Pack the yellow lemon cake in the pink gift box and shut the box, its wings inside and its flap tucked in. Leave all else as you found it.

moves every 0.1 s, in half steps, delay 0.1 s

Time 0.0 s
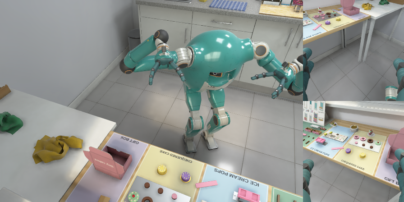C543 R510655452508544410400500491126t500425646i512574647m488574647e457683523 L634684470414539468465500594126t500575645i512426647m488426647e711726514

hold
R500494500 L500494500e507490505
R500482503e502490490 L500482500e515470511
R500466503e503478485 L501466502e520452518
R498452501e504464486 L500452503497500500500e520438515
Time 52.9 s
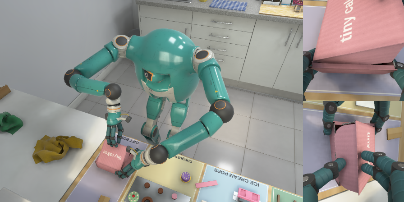C543 R452706404498585448468450419024t500479646i512520646m488520646e393670478 L462725388435571528539500592104t500561646i512440647m488440647e563661405

R499516496492502506500
R498520494495502507500m500500501
R500524497498502507500
R502524499499504506500
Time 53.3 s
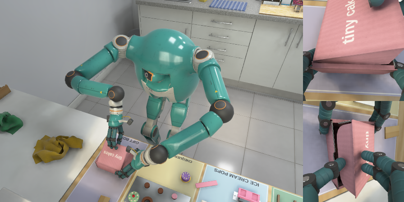C543 R452710404493583445469446422024t500479646i512520646m488520647e394672477 L462725388435571528539500592104t500561646i512440647m488440647e563661405

R503524503501504504500t500500499
R502522506503502503500
R505520509t500501499
R503518510e500502503
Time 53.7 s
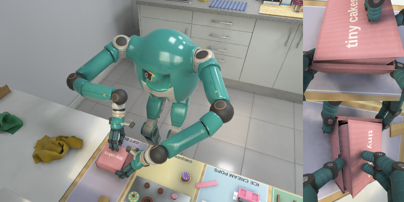C543 R452714405490583446469446422026t500477646i512520646m488521647e395675477 L462725388435571528539500592104t500561646i512440647m488440647e563661405

R505514512500500500500m500498499
R506512513t500501500
R506518511m500496498
R502520506m500494498
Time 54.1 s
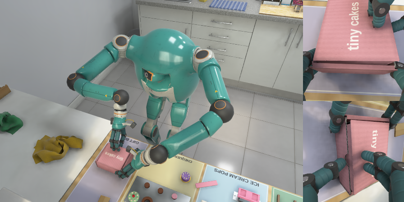C543 R453717407490583445469445422026t500479645i512521646m488524647e395675477 L462725388435571528539500592104t500562646i512441647m488440647e563661406

R503520503
R501520502i500499500m500492498
R501516502m500491498 Li500509501
Rm500490498
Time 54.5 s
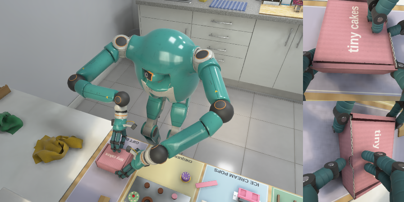C543 R453719407490583445469444423026t500479645i512521646m488525647e395677478 L462725388435571528539500592105t500562646i512441647m488441647e563661406

Rm500489498
Rm500488498
Ri500499500m500487497 Lt500493501i500507501m500508501
Rm500486497 Lt500498500i500502500m500503500
Rm500485497 Lt500501500i500499500m500499500
Ri500499500m500484497 Lt500502500i500498500m500498500
Lt500503500i500496500m500496500
Rm500483496 Lt500504500i500496500m500496500
Lt500507500i500491500m500491500
Rm500482495
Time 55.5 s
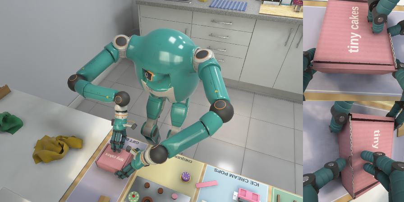C543 R453719407489582444470444423025t500479645i512519646m488524648e395677478 L462725388435571528539500592115t500568646i512436647m488436647e563661406

Ri500501500
Rm500481494
hold
Rm500480494
hold
Rm500480493
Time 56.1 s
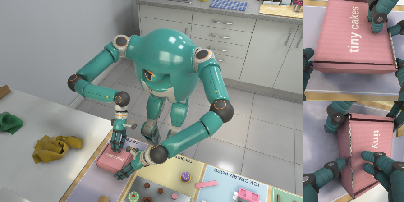C543 R453719407489582444470444423025t500479645i512520646m488523647e395677478 L462725388435571528539500592126t500573646i512429647m488429646e563661405

R502510506m500479493 L502498499
R505492512 L513486494
R504470520 L527472488
R496444529504498492500 L533462486e527470501
R484428537504496489500m500508503 L536454484500498497500
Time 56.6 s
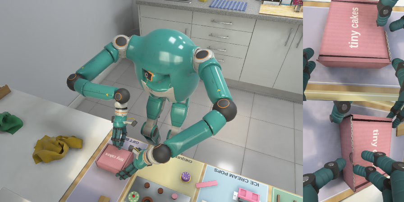C543 R454713411492584446469446422015t500479645i512520646m488503641e393674479 L467720386435571528539500592126t500573646i512429647m488429646e567657406

R472428541506494485500m500515505 L537444485498496491500
R464432545506494482500m500515505e448458556 L537436485495492488500
R463434546505492481500 L537430485493490485500
R466438544503492482500m500505501 L535430486493490482500
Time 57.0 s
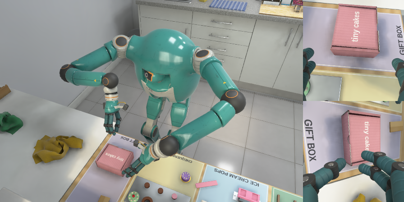C543 R447697421505586449467453418022t500479645i512520646m488518646e382665490 L475706383439577522534500594126t500573646i512429647m488429646e573646407

R471450534504494486500 L527442488496490485500
R478466523504496489500 L519460492497494490500
R489484512 L512480495498498494500
R497494503
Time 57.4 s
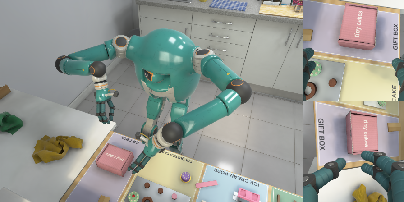C543 R442689427514586451466457416024t500479645i512520646m488520646e377661499 L480697381445582516529501596126t500573646i512429647m488429646e575638409

hold
hold
hold
hold
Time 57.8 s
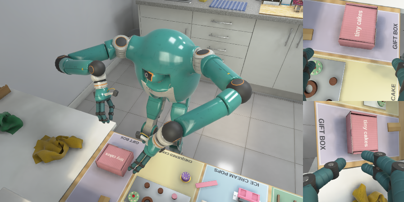C543 R442689427514586451466457416024t500479645i512520646m488520646e377661499 L480697381445582517529500596126t500573646i512429647m488429646e575638409

hold
hold
hold
hold
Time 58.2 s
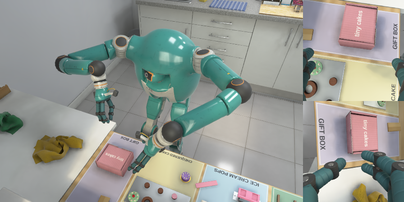C543 R442689427514586451466457416024t500479645i512520646m488520646e377661499 L480697381445582517529500596126t500573646i512429647m488429646e575638409

hold
hold
hold
hold
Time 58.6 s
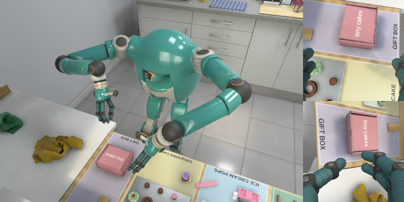C543 R442689427514586451466457416024t500479645i512520646m488520646e377661499 L480697381445582517529500596126t500573646i512429647m488429646e575638409

done
